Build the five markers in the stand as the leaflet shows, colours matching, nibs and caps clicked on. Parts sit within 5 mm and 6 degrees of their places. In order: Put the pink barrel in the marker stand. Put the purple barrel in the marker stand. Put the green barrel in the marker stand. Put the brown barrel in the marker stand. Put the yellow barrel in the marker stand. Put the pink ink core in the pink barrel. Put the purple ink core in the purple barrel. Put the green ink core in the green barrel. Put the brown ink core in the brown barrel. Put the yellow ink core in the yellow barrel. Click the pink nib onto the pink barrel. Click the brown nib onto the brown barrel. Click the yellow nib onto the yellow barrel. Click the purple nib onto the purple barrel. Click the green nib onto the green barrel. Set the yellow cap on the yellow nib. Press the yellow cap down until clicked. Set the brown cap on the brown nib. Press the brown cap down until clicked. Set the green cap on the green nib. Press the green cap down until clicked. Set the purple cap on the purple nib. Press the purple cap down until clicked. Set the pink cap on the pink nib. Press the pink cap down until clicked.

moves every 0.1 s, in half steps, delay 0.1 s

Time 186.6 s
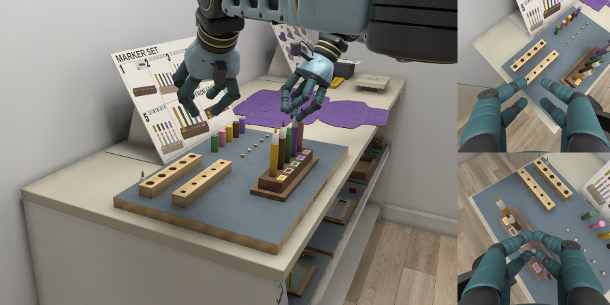C523 R541574490452584474452500588000t519493630i519507630m481510631r481490631e627543551 L494555434483584552595500532020t519518631i519482631m481482631r481518631e546507342

R500518500
R501516502
hold
hold
hold
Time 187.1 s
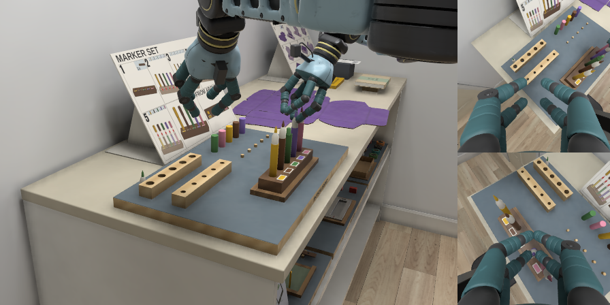C523 R541575490452584474452500588000t519493630i519507630m481510631r481490631e627543551 L495555434483584552595500532020t519518631i519482631m481482631r481518631e546507342

R502506501 L484512517498488501500
R502496501t500499500i500501500m500498499r500503499 L465528532498476501500
R501476502t500493501i500507501m500504500r500497500 L444546548498464501500
R502454508t500489501i500511501m500508500r500492500e492476508 L431558560501454502500
R505436536500502500500m500508500r500492500 L424566565501448502500
